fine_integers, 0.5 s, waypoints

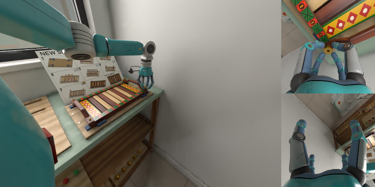R 444 -61 395, 0 0 -100, 0 100 0, 126, tips 0 -73 123, 72 0 123, 0 72 123, -72 0 123. L 545 382 63, -1 0 -100, -27 96 1, 30, tips 0 21 123, 21 0 123, 0 -22 123, -22 0 123. Base. Head 42 32. Camera 143 60 332, 63 57 -53, 67 -74 0
44414,-6091,39476,1,-31403,-4,12610,0,-7257,12321,7238,0,12328,0,7238,12328,-7237,0,12328,54545,38227,6314,4204,-31083,-83,2985,0,2141,12318,2136,0,12296,0,-2184,12313,-2152,0,12345,0,0,0,7307,5564

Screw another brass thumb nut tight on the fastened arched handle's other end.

44443,-6107,39434,-2,-31409,-3,12610,0,-7253,12323,7235,0,12329,0,7235,12329,-7235,0,12329,54520,38255,6282,15245,-27409,-92,2977,0,2077,12317,2104,0,12294,0,-2113,12306,-2088,0,12349,10,0,-2,7298,5561
